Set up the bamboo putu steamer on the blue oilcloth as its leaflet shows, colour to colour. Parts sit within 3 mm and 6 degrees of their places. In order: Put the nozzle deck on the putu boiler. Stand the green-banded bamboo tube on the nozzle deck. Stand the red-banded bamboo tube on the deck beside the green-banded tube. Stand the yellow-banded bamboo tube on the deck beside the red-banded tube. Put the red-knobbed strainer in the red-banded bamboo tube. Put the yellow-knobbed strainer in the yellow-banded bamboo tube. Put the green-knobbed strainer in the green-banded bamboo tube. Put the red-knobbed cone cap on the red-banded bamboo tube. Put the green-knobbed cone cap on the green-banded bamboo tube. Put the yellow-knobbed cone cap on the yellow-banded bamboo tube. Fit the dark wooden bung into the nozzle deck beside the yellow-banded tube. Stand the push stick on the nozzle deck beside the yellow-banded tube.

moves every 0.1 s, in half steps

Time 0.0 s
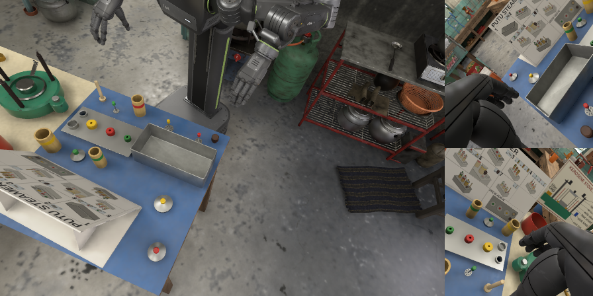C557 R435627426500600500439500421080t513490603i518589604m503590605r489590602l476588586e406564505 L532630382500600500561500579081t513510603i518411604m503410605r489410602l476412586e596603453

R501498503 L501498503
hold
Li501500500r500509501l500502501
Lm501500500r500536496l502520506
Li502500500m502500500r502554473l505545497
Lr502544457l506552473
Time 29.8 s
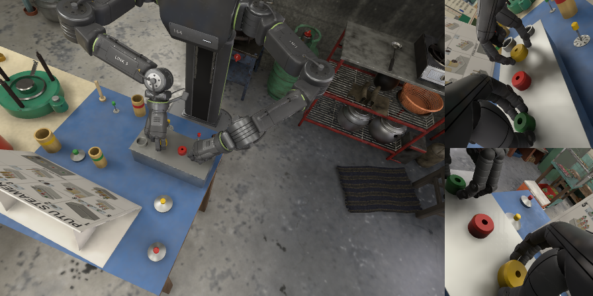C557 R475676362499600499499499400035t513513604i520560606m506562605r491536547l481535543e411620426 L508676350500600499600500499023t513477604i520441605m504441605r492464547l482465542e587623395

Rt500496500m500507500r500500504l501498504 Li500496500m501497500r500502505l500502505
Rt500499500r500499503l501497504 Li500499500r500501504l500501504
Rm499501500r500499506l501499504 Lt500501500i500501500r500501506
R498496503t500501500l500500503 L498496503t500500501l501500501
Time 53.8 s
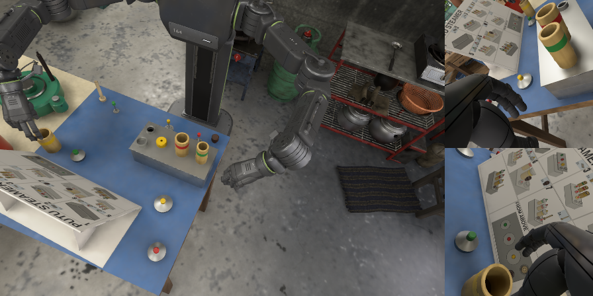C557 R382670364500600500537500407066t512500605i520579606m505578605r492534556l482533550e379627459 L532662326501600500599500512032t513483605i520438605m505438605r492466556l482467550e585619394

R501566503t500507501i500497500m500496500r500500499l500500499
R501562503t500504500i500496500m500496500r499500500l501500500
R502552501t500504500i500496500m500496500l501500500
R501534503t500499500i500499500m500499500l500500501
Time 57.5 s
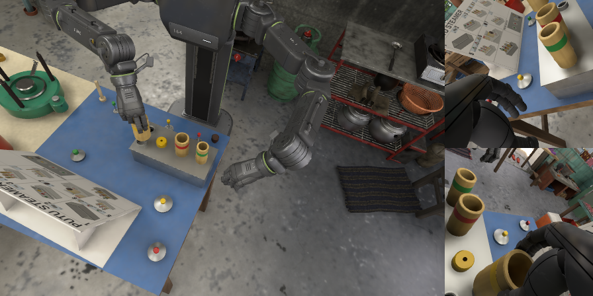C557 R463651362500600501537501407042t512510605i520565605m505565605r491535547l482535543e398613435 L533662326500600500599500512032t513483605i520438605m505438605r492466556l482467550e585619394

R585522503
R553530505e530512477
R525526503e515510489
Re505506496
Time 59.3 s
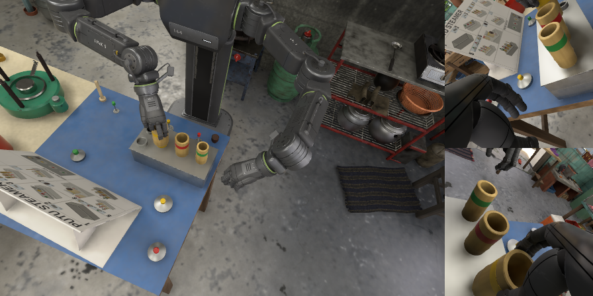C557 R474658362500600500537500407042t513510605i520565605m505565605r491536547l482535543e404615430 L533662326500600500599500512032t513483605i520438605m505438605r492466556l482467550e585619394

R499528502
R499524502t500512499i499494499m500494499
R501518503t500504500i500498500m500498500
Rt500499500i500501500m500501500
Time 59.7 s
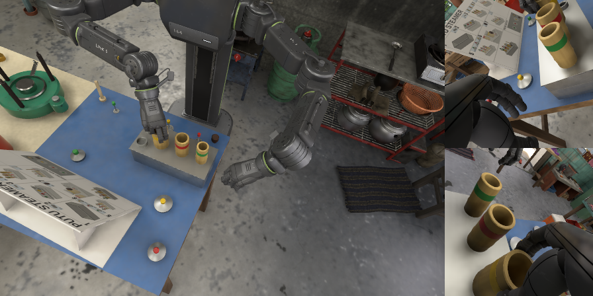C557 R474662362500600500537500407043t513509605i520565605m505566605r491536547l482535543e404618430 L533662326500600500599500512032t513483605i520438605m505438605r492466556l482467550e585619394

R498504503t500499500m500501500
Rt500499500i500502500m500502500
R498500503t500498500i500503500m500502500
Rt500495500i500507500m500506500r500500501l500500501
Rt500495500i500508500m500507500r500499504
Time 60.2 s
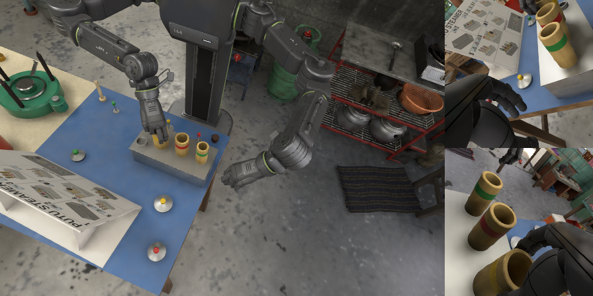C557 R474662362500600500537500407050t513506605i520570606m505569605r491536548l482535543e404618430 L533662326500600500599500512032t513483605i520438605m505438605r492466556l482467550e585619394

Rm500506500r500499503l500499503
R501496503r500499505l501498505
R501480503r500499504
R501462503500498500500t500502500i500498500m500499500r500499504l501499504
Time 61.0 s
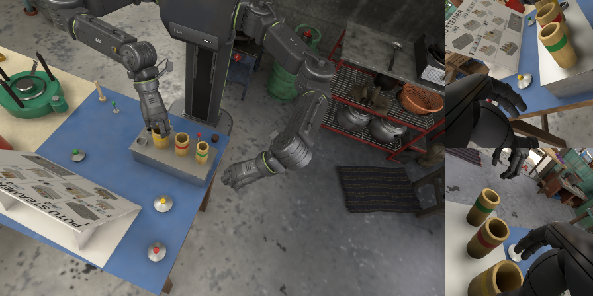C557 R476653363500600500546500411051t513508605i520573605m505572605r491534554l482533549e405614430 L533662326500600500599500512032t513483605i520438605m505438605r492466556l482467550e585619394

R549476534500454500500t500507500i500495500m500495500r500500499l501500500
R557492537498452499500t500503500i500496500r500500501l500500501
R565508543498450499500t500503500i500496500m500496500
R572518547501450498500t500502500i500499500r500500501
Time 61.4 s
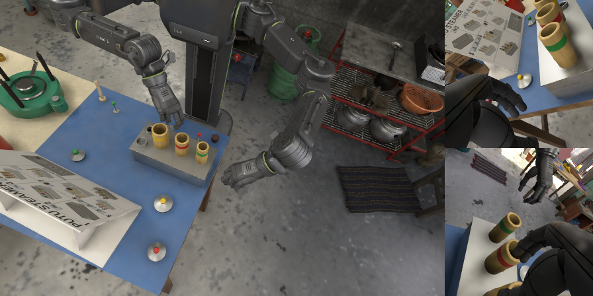C557 R484650368500600500567500425043t513512605i520568606m505567605r491533556l482533550e407614428 L533662326500600500599500512032t513483605i520438605m505438605r492466556l482467550e585619394

R573528549501450498500t500507499i500497500m500496499r500500499l500500499
R572536547500450500500t500503500i500495500m500495500r500500499l501500500
R565546543500450500500t500504500i500495500m500495500
R559552538500450500500t500499500i500498500m500499500
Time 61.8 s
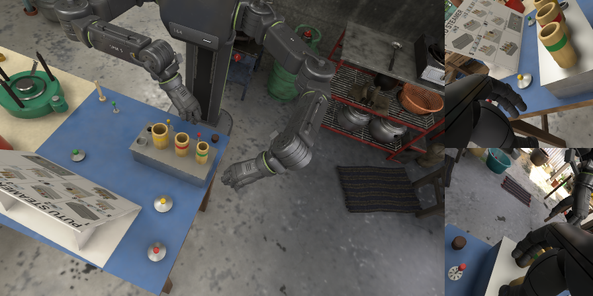C557 R496656375499600500584500446034t513516605i520564606m505562605r491533555l482533550e412619425 L533662326500600500599500512032t513483605i520438605m505438605r492466556l482467550e585619394

R549562534501452498500t500505499i500497499m500498499l500500499e533542484
R541570529499452497500t500501500i500497500m500499500l499500500
R531574522498454499500t500505500i500497500m500498500l500500499
R521572515498458499500t500509498i500495499m500495499r500501498l500500498
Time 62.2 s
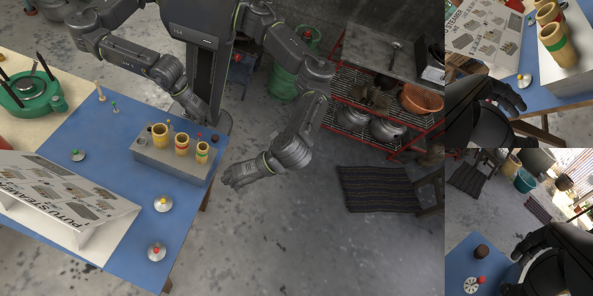C557 R503666379500600500595500470029t513519604i520561605m505561605r491533555l482533550e416626423 L533662326500600500599500512032t513483605i520438605m505438605r492466556l482467550e585619394

R512560511500466500500t500499500i501500500m500500501r500500501l501500500
R504546508500476500500i500501500r500500501
R501528506500486500500m500503501
Rm500501500
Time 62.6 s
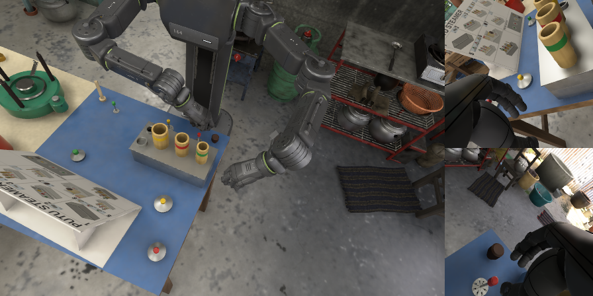C557 R504675380500600500599500485028t513519604i520560605m505560606r491534555l482533550e419632423 L533662326500600500599500512032t513483605i520438605m505438605r492466556l482467550e585619394

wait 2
R499500502
hold
R499502502
R499512502
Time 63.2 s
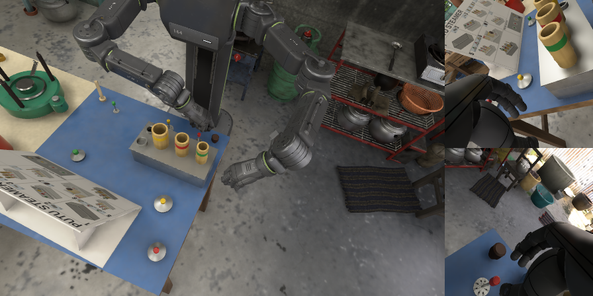C557 R504675380500600500599500486029t513518604i520560605m505561605r491534555l482533550e419633423 L533662326500600500599500512032t513483605i520438605m505438605r492466556l482467550e585619394

R499526502t500503500i500498500m500497500
R499540502i500499500m500498500
R499550502t500507499i500498500m500497499r500500498l500500498
R499548502t500504500i500496500m500496500r501500500l500500501
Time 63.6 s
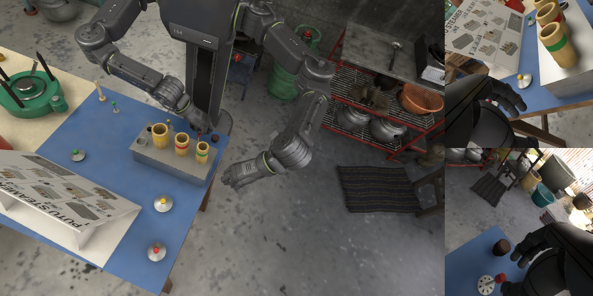C557 R504681380500600500599500486024t513521604i520559605m505558605r491534555l482533549e420636423 L533662326500600500599500512032t513483605i520438605m505438605r492466556l482467550e585619394

R499540504i500496500m500496500r500500501l500500501
R499526504t500499500i500501500m500500501r500500501l500500501
Rt500505499i500498500m500498499r500500499l500500499
Rt500501500m500499500r500501500l500501500
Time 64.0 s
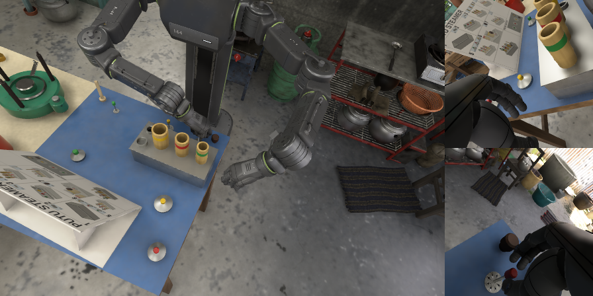C557 R505686381500600500599500486019t513524604i520557605m505556605r492534555l482533550e420639423 L533662326500600500599500512032t513483605i520438605m505438605r492466556l482467550e585619394

Rt500502500i500498500m500497499r500500499
Rt499499501i500499500m500499500r500500501l500500501
Rt500503500i500496500m500495500
hold
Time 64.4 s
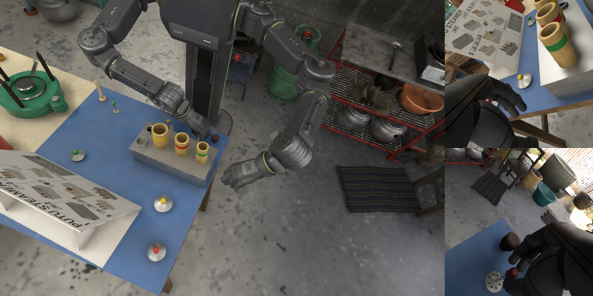C557 R505686381500600500599500486013t513527604i520553605m505552605r492534556l482533551e420639423 L533662326500600500599500512032t513483605i520438605m505438605r492466556l482467550e585619394

Rt500504500i500495500m500496500
Rt500504500i500495500m500495500
Ri500495500m500495500
Rt500499500i500495500m500501500
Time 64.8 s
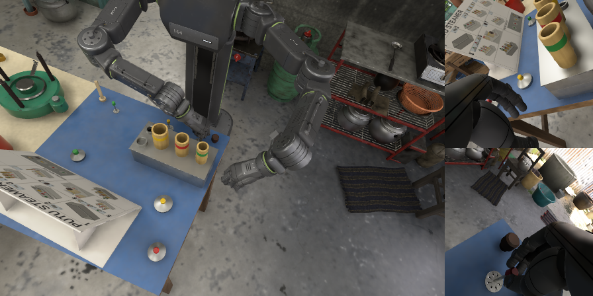C557 R505686381500600500599500486006t513528605i520548606m505548606r492534556l482533551e420639423 L533662326500600500599500512032t513483605i520438605m505438605r492466556l482467550e585619394

Rt500503499i500499499m500499499
Rt500508498i499498499m500497498r500500498l500500498
R499496502i499500499l501500498
R499482502t501506498i499498499r500500497l501500498
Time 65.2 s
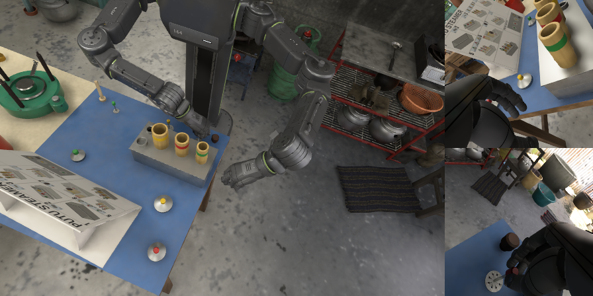C557 R504686380500600500599500486005t513530604i520548605m506548605r492534554l482533549e420639423 L533662326500600500599500512032t513483605i520438605m505438605r492466556l482467550e585619394

R499462502l501500498e498476496
R497434501500504500500r500500498l500500498e493460495
R496408499500506500500t500505499r500500498e496446492
R495386497500508500500
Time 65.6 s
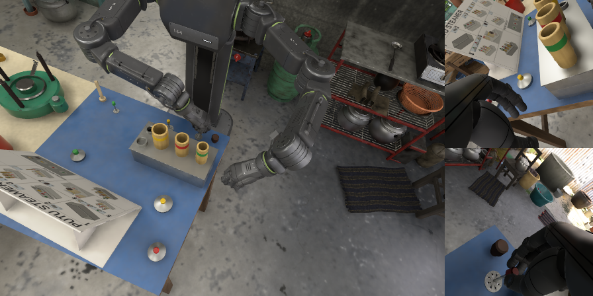C557 R504676380500600500599500484006t513529604i520548605m506548605r492534552l482533547e419634423 L533662326500600500599500512032t513483605i520438605m505438605r492466556l482467550e585619394

R493372493500510500500
R489366485500510500500r500501499l500501499
R484364477500510500500
R479368464500510500500e513432495
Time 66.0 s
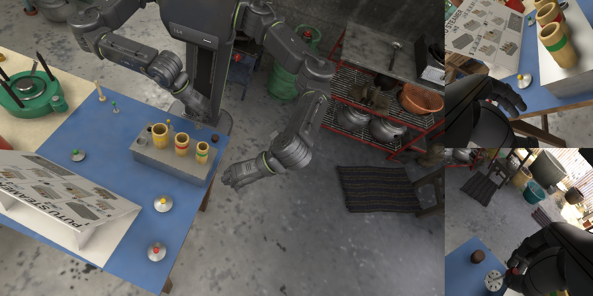C557 R503656377500600500598500479006t513529605i520548605m506548605r492534551l482534546e419623422 L533662326500600500599500512032t513483605i520438605m505438605r492466556l482467550e585619394

R471376451500508500500e517436497
R462394432500508500500e524432497
R453416416500508500500e531440497
R450450411498510499500t500506498e535462492
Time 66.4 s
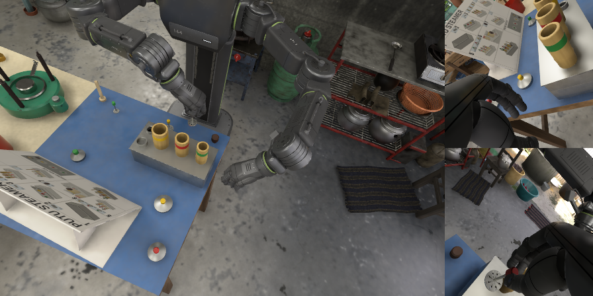C557 R497640366500600501597500474006t513529605i520548605m506548605r492534550l482534546e422613421 L533662326500600500599500512032t513483605i520438605m505438605r492466556l482467550e585619394

R453484416498510499500t500507498m499496499r499501499l500500499e536486491
R463514440498510499500t501508497i500497499
R478528465r500501498l500501498
R488526486m500496498
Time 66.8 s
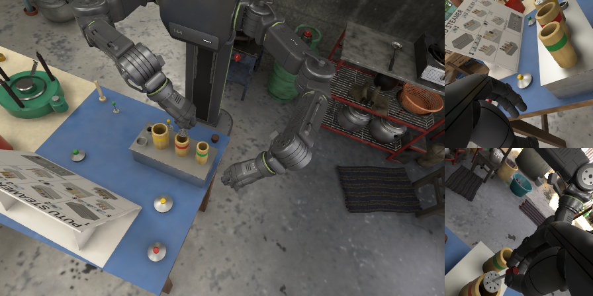C557 R492641356501600500595500470004t513531604i520548605m505548606r492535549l482534544e426612420 L533662326500600500599500512032t513483605i520438605m505438605r492466556l482467550e585619394

R495516497t500504499i499498499m500497498
Rr500500501l500500501
hold
Rm500498499
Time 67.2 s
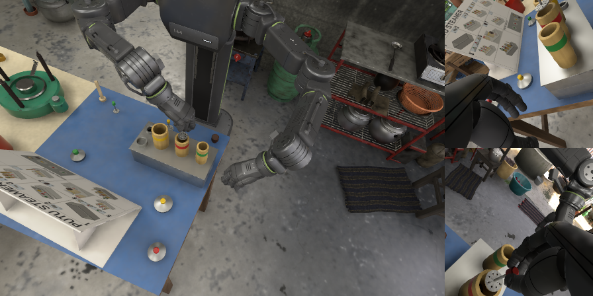C557 R491643356500600500595500469005t513530604i520548605m505547605r492536550l482535545e426613420 L533662326500600500599500512032t513483605i520438605m505438605r492466556l482467550e585619394

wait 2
R497506505497500501500
R495514507493500500500
R495530507
R497542505
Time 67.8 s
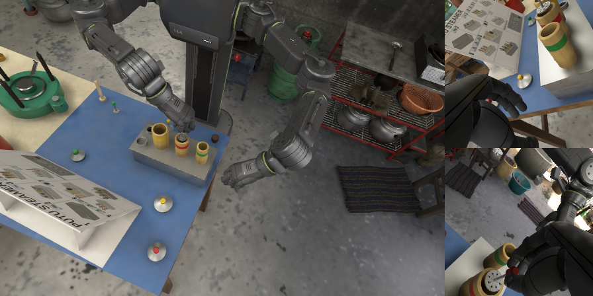C557 R491645356500600498595499469005t513530604i520548605m505548605r492536550l482535545e424614420 L533662326500600500599500512032t513483605i520438605m505438605r492466556l482467550e585619394

R497552505
R498554503
R498546503
R498536503t500504499i500498500
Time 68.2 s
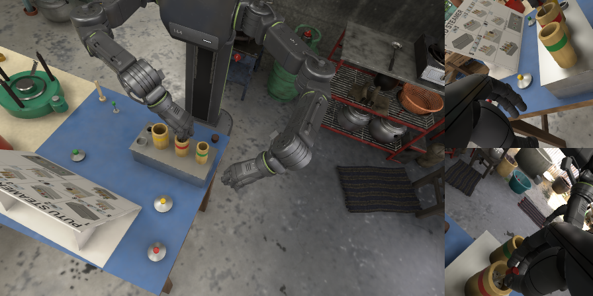C557 R491653356500600497595499469005t513530604i520548605m505548605r492536550l482535545e423619421 L533662326500600500599500512032t513483605i520438605m505438605r492466556l482467550e585619394

R498522503t500501500i500499500m500499500
R498512503t500499500i500501500m500501500
Rt500499500m500502500
Rt500498500i500502500m500502500
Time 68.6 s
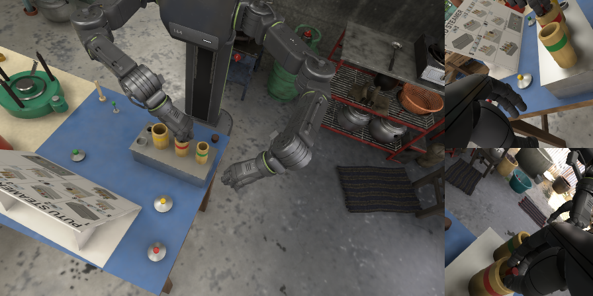C557 R491656356500600497595499469008t513529604i520549605m505549605r492536550l482535545e422620421 L533662326500600500599500512032t513483605i520438605m505438605r492466556l482467550e585619394

Rt500497500i500503500m500503500
hold
hold
hold
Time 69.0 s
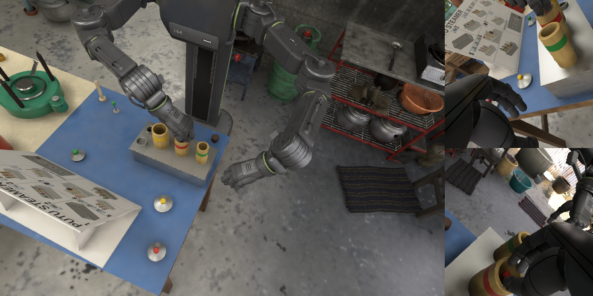C557 R491656356500600497595499469012t513527604i520551605m505551605r492536550l482535545e422620421 L533662326500600500599500512032t513483605i520438605m505438605r492466556l482467550e585619394

R499484504
R495470511t500497500i500502500m500502500
R485466536t500497500i500503500m500503500r500500502l500499502e470478511
R470474567502500501500m500503500 Le496496499
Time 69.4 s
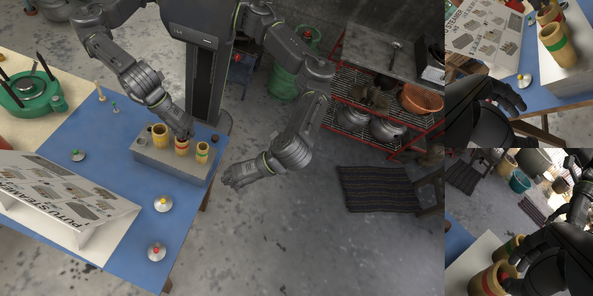C557 R490653358500600497595499469016t513525604i520553605m505553605r492535550l482534545e421619421 L533662326500600500599500512032t513483605i520438605m505438605r492466556l482467550e585619394

R460492596t500497500i500504500m500504500l500500502
R452508615503500499500r500500502l500500501
R449526623t500496500i500504500m500504500l500500501
R450540621503500499500l500500501
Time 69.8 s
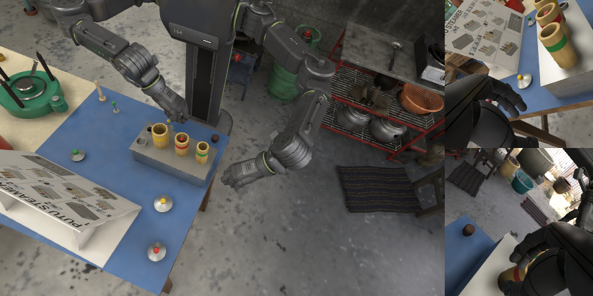C557 R484653373500600497595499469023t513522604i520557605m505557605r492535553l481534547e406618429 L532662326500600500599500512032t513483605i520438605m505438605r492466556l482467550e585619394

R453560613504500501500t500496500i500503500m500503500r500498503l501499503
R458576602l501499502
R467590579
R477592557e467544533
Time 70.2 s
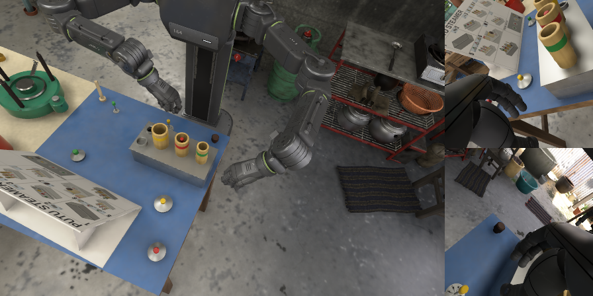C557 R477663389500600498595500469029t512518604i520560605m505560605r492533555l482533550e394623438 L533662326500600500599500512032t513483605i520438605m505438605r492466556l482467550e585619394

R488580535503500499500e481534521
R494562520
R498538510503500499500
R498518506
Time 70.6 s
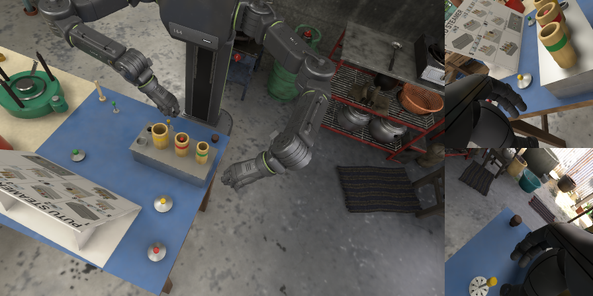C557 R476674393500600499595500469029t512518604i520560605m505560605r492533555l482533550e392627440 L533662326500600500599500512032t513483605i520438605m505438605r492466556l482467550e585618394

hold
hold
hold
R499514502
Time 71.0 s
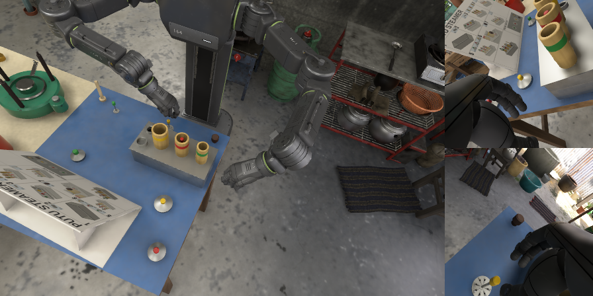C557 R476675393500600500595500469029t512518604i520560605m505560605r492533555l482533550e392628440 L533662326500600500599500512032t513483605i520438605m505438605r492466556l482467550e585618394

R499528502t500503500i500498500m500497500
R501544503i500499500m500498500
R501550503t501507499i500498500m500497499r500500498l500500498
R499548504t500504500i500496500m500496500r500501500l500500501
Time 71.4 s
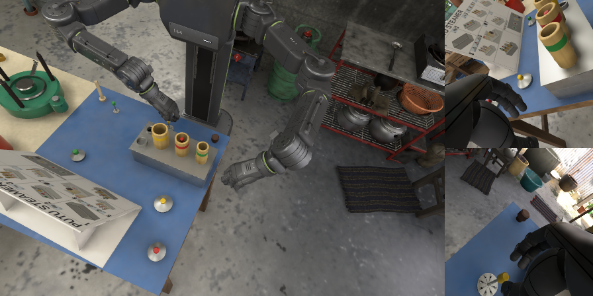C557 R476682393500600500595500469023t513522604i520558605m505557605r492533555l482533549e392631440 L533662326500600500599500512032t513483605i520438605m505438605r492466556l482467550e585618394

R498540503t500503500i500496500l500500501
R498528503t500499500i499500500m500501500r500500501l500500501
R499514502t500504499i500498499m500498499r500500499l500500499
Rt500500501i500498500m500499500r500499500l501500500
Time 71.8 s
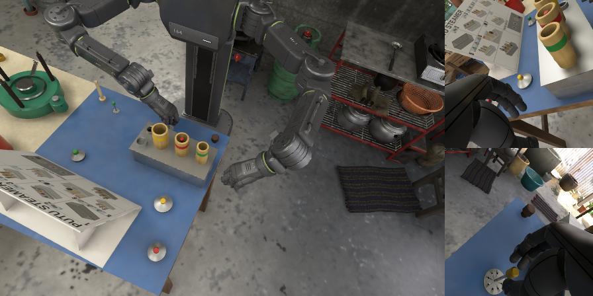C557 R476686393500600500595500469018t513525604i520555605m505555605r492534555l482533550e393634441 L533662326500600500599500512032t513483605i520438605m505438605r492466556l482467550e585618394

Rt500501500i500499500
Rt500504499i500498500m500497500r500500498l500500498
Rt500504500i500497500m500496500r500501500l499500500
Rm500496500r500500501
Ri500497501m500496501l500500501
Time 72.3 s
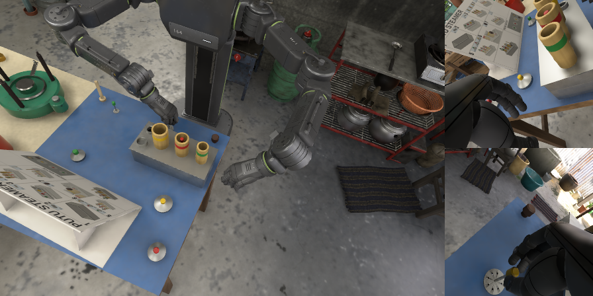C557 R476686393500600500595500469011t513528604i520552605m505551605r492534555l482533549e393634441 L533662326500600500599500512032t513483605i520438605m505438605r492466556l482467550e585618394

Rt500503500i500496500m500496500
Rt500504500i500495500m500495500
Rt500504500i500494500m500494500
Rt500499500i500495500m500500499
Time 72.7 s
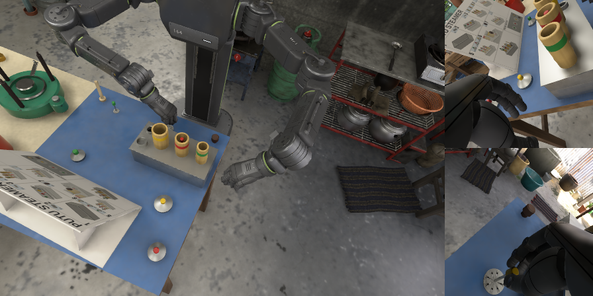C557 R476686393500600500595500469006t513529605i520548606m505547606r492533556l482533550e393634441 L533662326500600500599500512032t513483605i520438605m505438605r492466556l482467550e585618394

Rt500504498i499499499m500498498r500500499
Rt500510496i499498498m500497497r500500498l500500498
Rt501509498i499500499m500497499r500500497l501500498
R501496503t500506498
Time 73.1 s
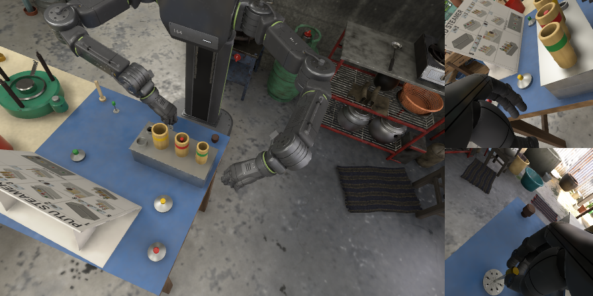C557 R476686393500600500595500469005t513530604i520548605m505547605r492533554l482533548e393634441 L533662326500600500599500512032t513483605i520438605m505438605r492466556l482467550e585618394

R501482503t500505499i500498499r500500497l501500498
R499462502
R498432499
R497406498e495448497
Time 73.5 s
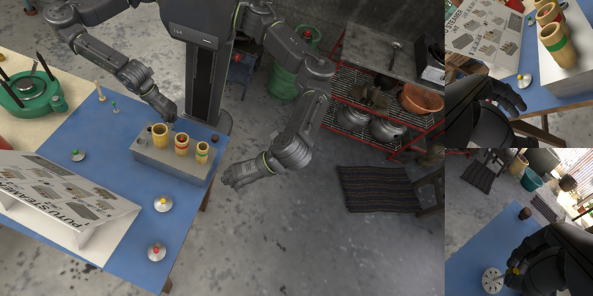C557 R476682393500600500595500469005t513530604i520548605m505547605r492533551l483533546e392632441 L533662326500600500599500512032t513483605i520438605m505438605r492466556l482467550e585618394

R499384494r499501499l500501499
R498368489
R499364480
R497362469t500506498i499497499r500501499
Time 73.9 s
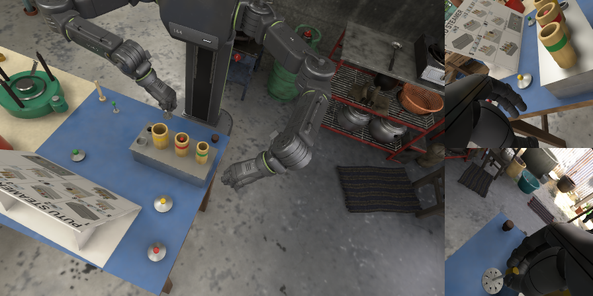C557 R475663391500600500595500469005t513530604i520548605m505547605r491534551l482534546e392622439 L533662326500600500599500512032t513483605i520438605m505438605r492466556l482467550e585618394

R497370452m500496498l500500499
R497378434t500507498r500501499
R496396414r500501499e556452458
R496418397r500501499e566462454
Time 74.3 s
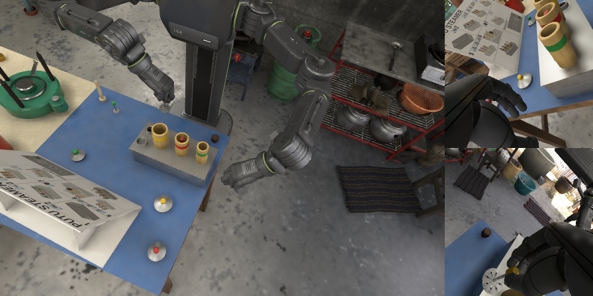C557 R475644381500600500595500469005t513530604i520548605m505547605r492535549l482534545e398614435 L533662326501600500599500512032t513483605i520438605m505438605r492466556l482467550e585618394

R494454393r500501499l500501499e569480453
R494486401e568496455
R494514428
R496530456
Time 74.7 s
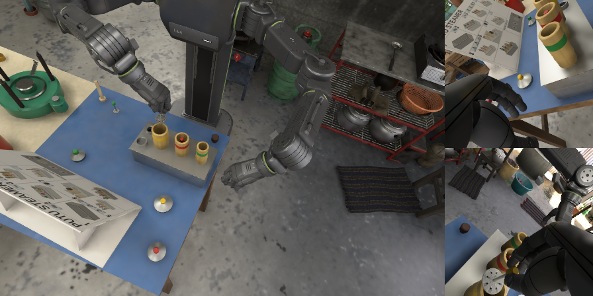C557 R474639365500600501595500469005t513530604i520548605m505547605r492536549l482535544e408612428 L533662326500600500599500512032t513483605i520438605m505438605r492466556l482467550e585618394

R496528481
hold
hold
hold
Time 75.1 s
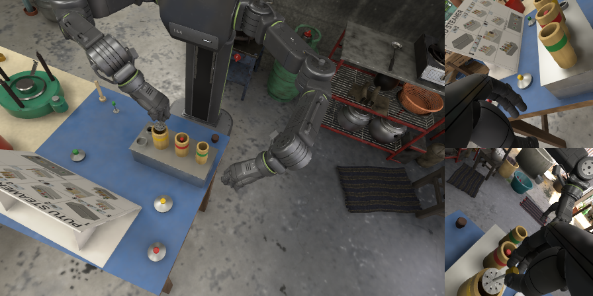C557 R474642363500600500595500469005t513530604i520548605m505547605r492536549l482535544e409614427 L533662326500600500599500512032t513483605i520438605m505438605r492466556l482467550e585618394

hold
hold
R497506505494500498500
R494514505490500498500
R494530505490500498500
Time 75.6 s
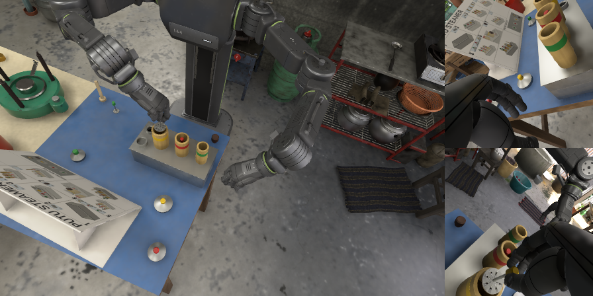C557 R474643363501600498595499469005t513530604i520548605m505547605r492536549l482535544e408614428 L533662326500600500599500512032t513483605i520438605m505438605r492466556l482467550e585618394

R497544505
R497556505496500499500
R499558504
R499552504
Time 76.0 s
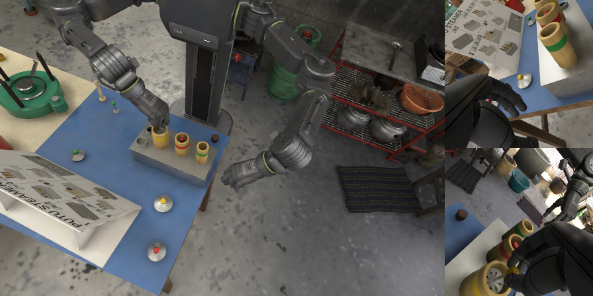C557 R474651363501600495595497469005t513530604i520548605m505547605r492536549l482535544e406619429 L533662326500600500599500512032t513483605i520438605m505438605r492466556l482467550e585618394

R499538502t500505499m500497499
R498524503t500502500i500499500m500499500
R499512502t500499500i500501500m500501500
Ri500502500m500501500
